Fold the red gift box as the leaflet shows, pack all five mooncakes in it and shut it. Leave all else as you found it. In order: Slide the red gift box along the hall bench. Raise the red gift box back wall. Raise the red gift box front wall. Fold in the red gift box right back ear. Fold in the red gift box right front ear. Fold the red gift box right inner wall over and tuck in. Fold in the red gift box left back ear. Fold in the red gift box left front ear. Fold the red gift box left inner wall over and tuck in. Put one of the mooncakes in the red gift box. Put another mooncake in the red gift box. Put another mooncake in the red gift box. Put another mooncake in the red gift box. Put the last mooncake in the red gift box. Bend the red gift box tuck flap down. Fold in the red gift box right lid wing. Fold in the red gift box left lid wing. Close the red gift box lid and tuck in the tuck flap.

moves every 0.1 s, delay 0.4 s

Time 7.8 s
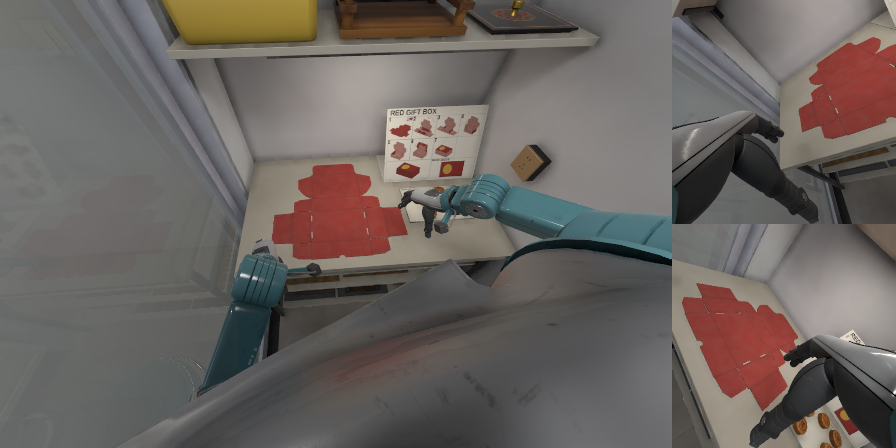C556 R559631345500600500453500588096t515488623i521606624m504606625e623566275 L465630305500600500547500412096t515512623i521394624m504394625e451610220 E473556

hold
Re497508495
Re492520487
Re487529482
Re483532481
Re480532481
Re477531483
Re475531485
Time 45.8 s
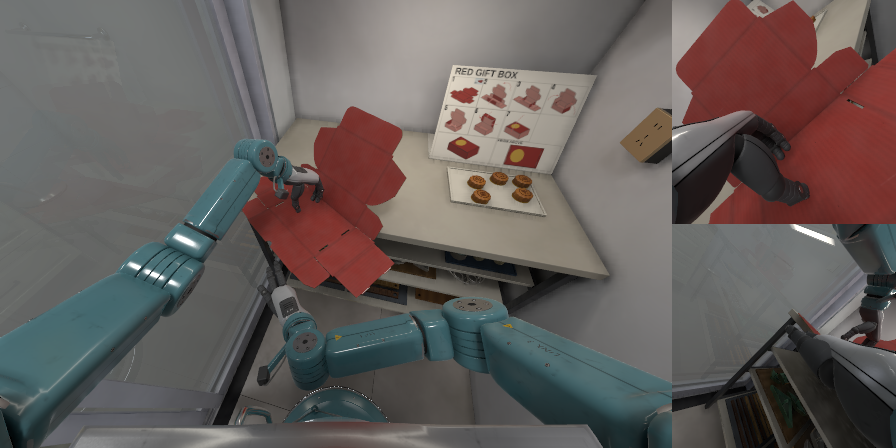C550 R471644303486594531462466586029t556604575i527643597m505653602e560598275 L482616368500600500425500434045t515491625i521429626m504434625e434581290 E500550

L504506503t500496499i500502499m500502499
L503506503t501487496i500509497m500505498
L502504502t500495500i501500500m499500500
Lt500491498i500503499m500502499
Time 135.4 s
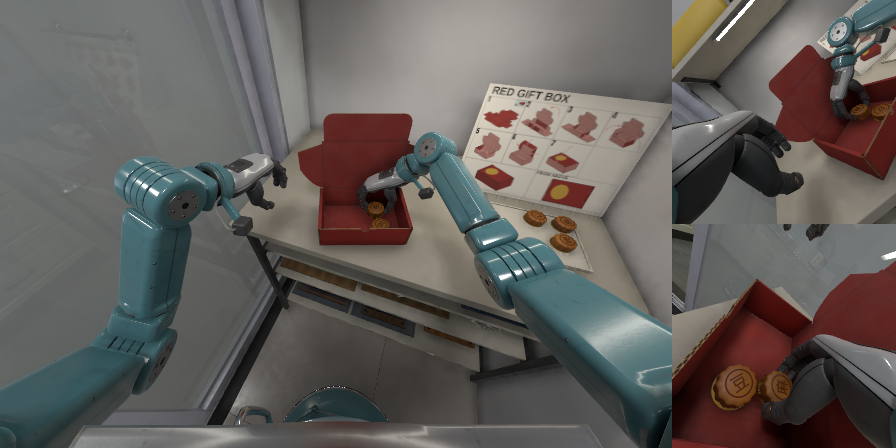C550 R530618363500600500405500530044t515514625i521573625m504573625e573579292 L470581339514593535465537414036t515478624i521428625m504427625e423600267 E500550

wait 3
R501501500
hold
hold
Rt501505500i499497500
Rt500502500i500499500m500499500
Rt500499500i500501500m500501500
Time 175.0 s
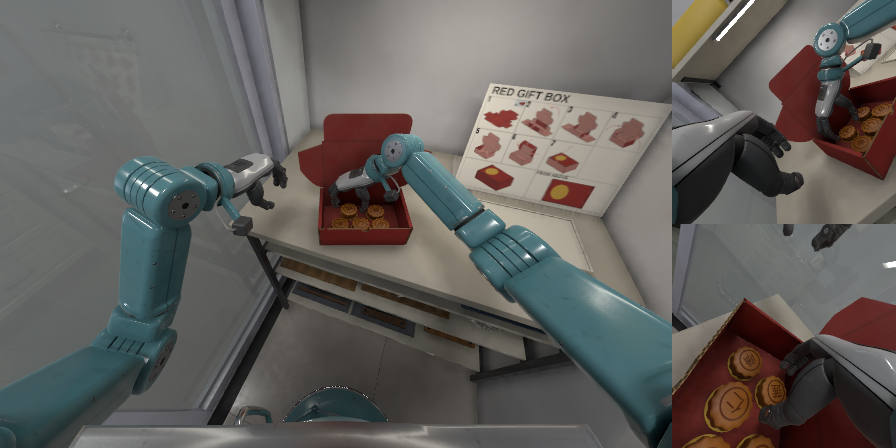C550 R512611361502600506405500532062t515508625i521585626m504585625e571576294 L470581339514593535465537414036t515478624i521428625m504427625e423600266 E500550

R508487455503528505500
R520485466503528505500
R534483479503528505500
R544481489503528505500
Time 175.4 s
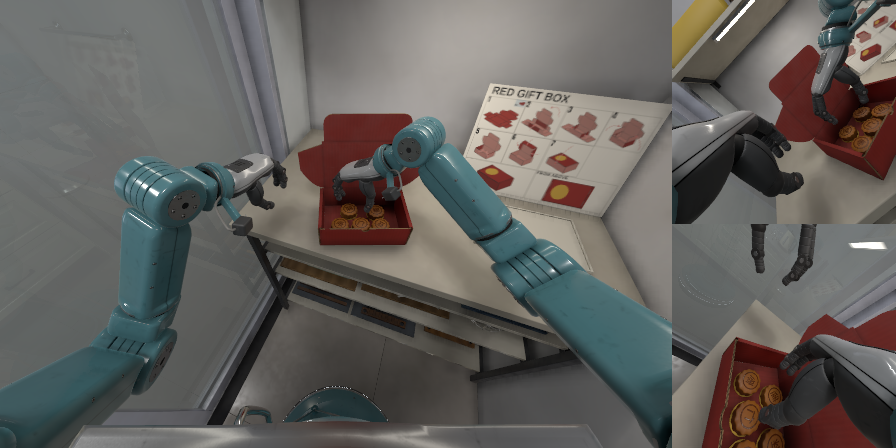C550 R513597348499600506420496559062t515508625i521585626m504585625e580579290 L470581339514593535465537414036t515478624i521428625m504427625e423600266 E500550

R548481493503528505500
R538485495503521503500
R519493498501510501500
R505498500
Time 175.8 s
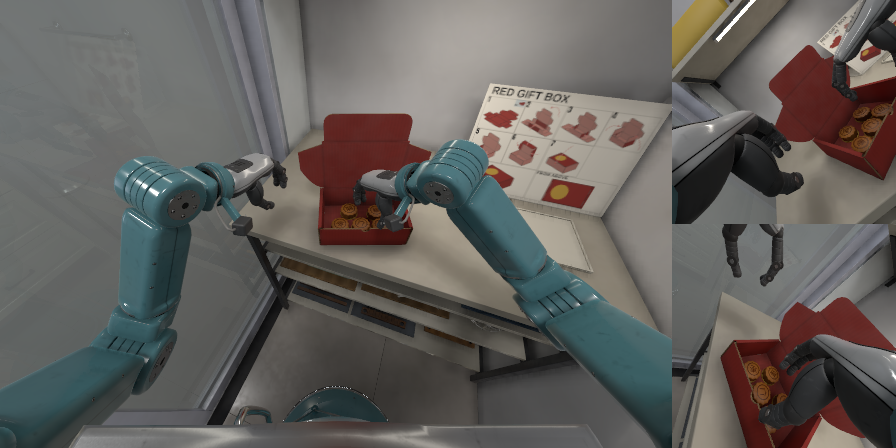C550 R524590336495599513451487586062t515508625i521585626m504585625e589587281 L470581339514593535465537414036t515478624i521428625m504427625e422600266 E500550

hold
hold
R500498500 L500497500
R500491500e497493499 L500491499e496490500
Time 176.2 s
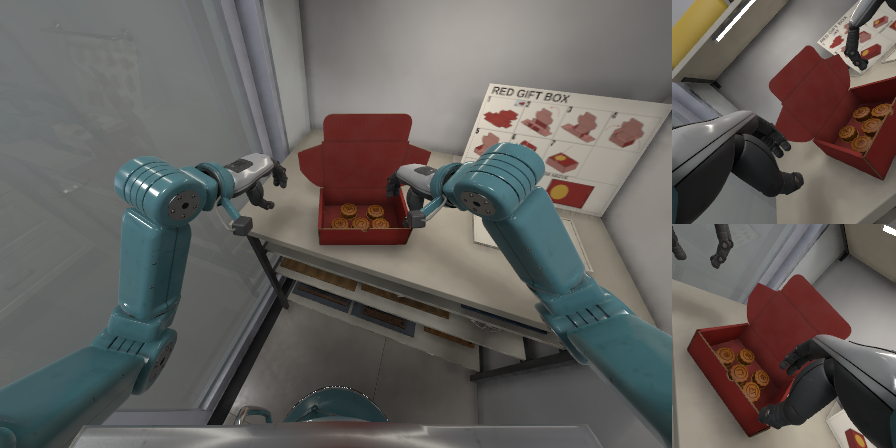C550 R536585334495598517474482595062t515508625i521585626m504585625e596587276 L470581339514593535465538414036t515478624i521428625m504427625e422600267 E500550

R500483500e495485496 L500483499e494480497
R500476499501501500500e495479495 L500476499501500500500e494473497
R500472499e494477497 L500473499e495471501
R500476501500500500500e495478497 L500476500e496473500
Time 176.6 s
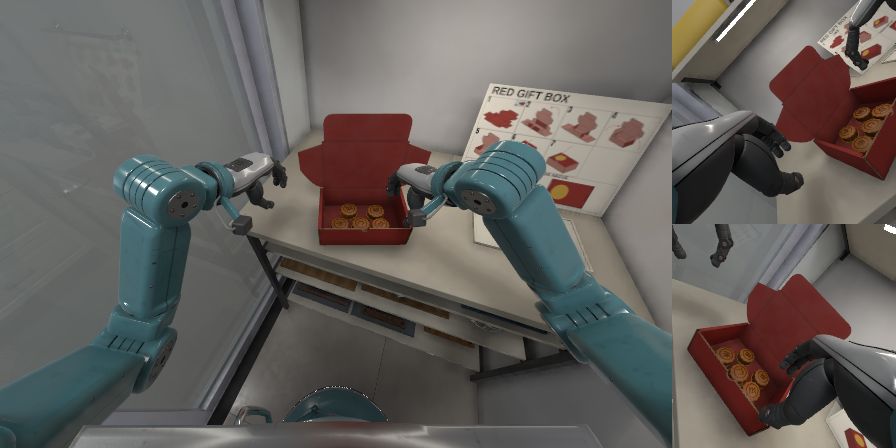C550 R536585334495598517474483595062t515508625i521585626m504585625e596587276 L470580339514593535465537414036t515478624i521428625m504427625e423600267 E500550

R500479501e496479496 L500479501e497475498
R500480500e497480495 L500480500e498476497
R500480500e497480495 L500480500e498476497
R500481500e497480495 L500481500e497476497
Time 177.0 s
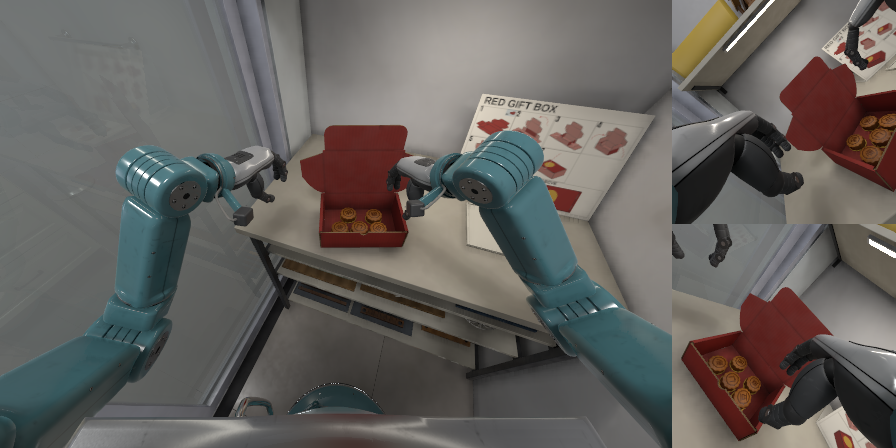C550 R536583338495598517474482595062t515508625i521585626m504585625e593587279 L470578343514592536465538414036t515478624i521428625m504427625e420597271 E500550

R500483500e497481494 L500483501e497477496
R500489501e498484492 L500489501499500500500e496480493
Re498492494 Le497489495
hold
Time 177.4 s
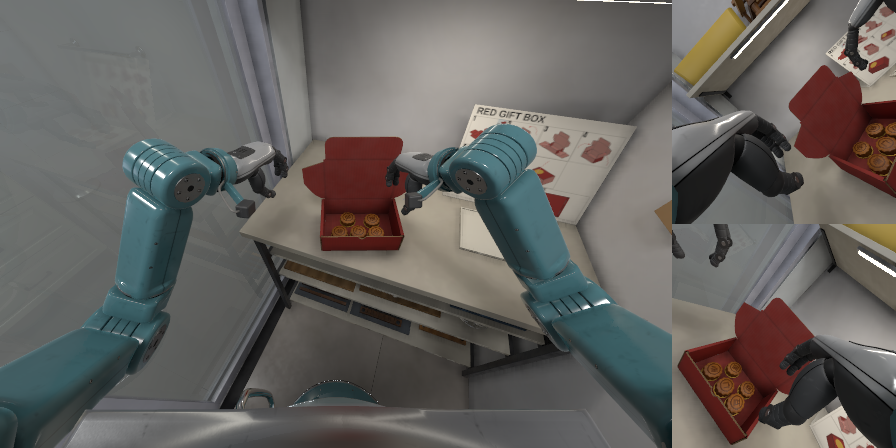C550 R536583341495598517474482595062t515508625i521585626m504585625e592588280 L470579345514592535465538414036t515478624i521428625m504427625e419597273 E500550

R500500500499500500500
hold
hold
B500498502
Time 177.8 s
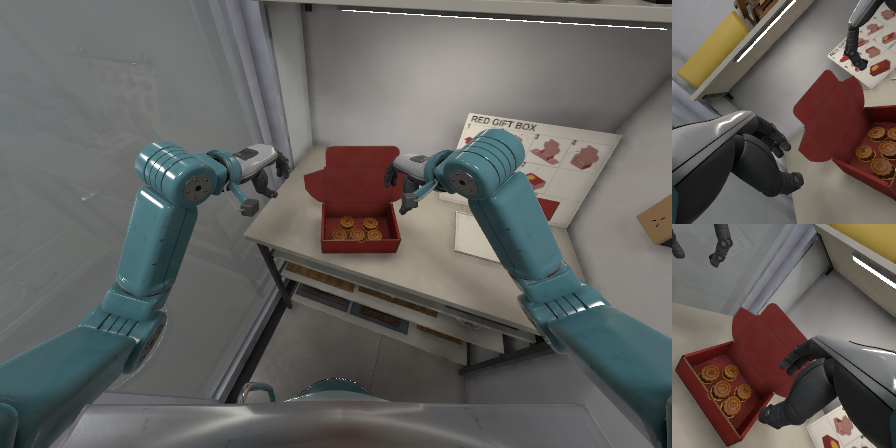C550 R536586343495598517474482595062t515508625i521585626m504585625e591589280 L470582348514593535465537414036t515478624i521428625m504427625e418595273 E500550

B502489512
B507475529
R502501501 B512462545
B515456552
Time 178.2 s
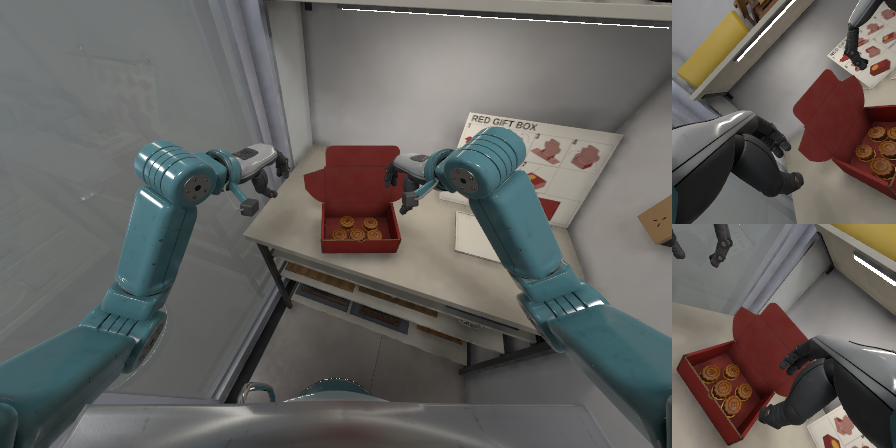C550 R536586343495599516474483595062t515508625i521585626m504585625e591588280 L470581348514593535465537414036t515478624i521428625m504427625e418595273 E500550

B514459549
B510469537
B505484519
hold
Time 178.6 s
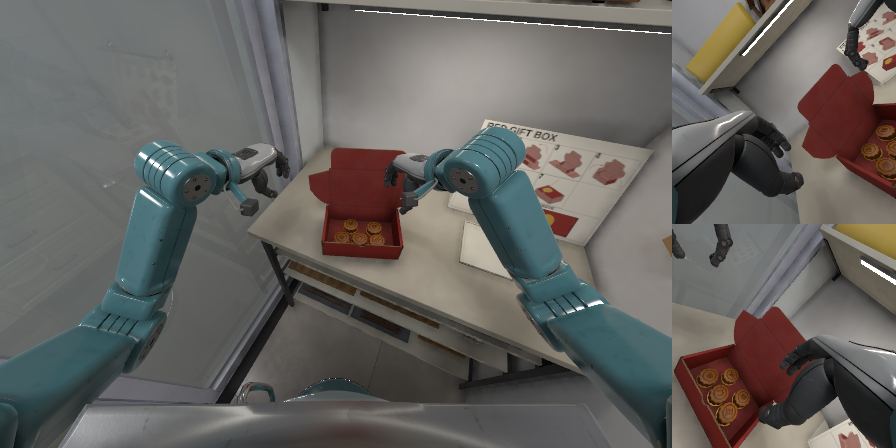C550 R536586343495599516474483595062t515508625i521585626m504585625e591588280 L469581348514593535465537414036t515478624i521428625m504427625e417595273 E500550

hold
hold
hold
hold
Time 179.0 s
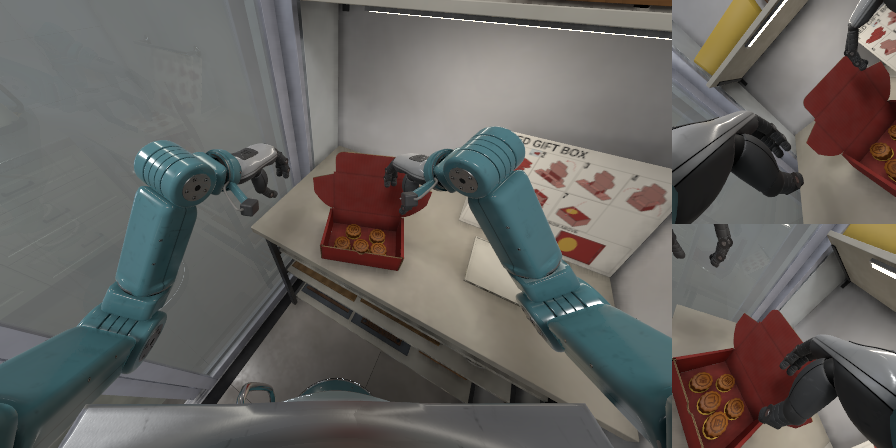C550 R536586343495599516474483595062t515508625i521585626m504585625e590588280 L469581348514593535465537414036t515478624i521428625m504427625e417595272 E500550

hold
R496478515499507505500t500501500i500499500m500499500 L514517490496499497500t500502500i500499500m500499500
R494458531497515509500t500505500i500495500m500495500 L529535480492498494500t500505500i500495500m500495500
R493452538497518511500 L536543475490497492500t500505500
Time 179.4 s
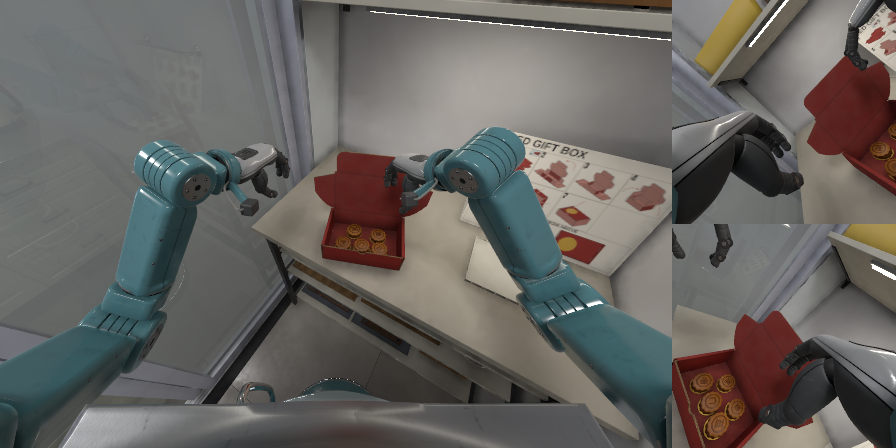C550 R536586343495599516474483595062t515508625i521585626m504585625e591588280 L470581348514593535465537414036t515478624i521428625m504427625e417595273 E500550

R493462539497518511500i500496500m500495500 L536542475490497492500
R496488542497518512500t500504500i500496500m500496500 L536542475490497492500
R498513543498517511500e487494507 L536542476490497493500e512512478
R500517529499511506500t500499500i500499500m499500500e496499502 L535542481490497493500e507508484
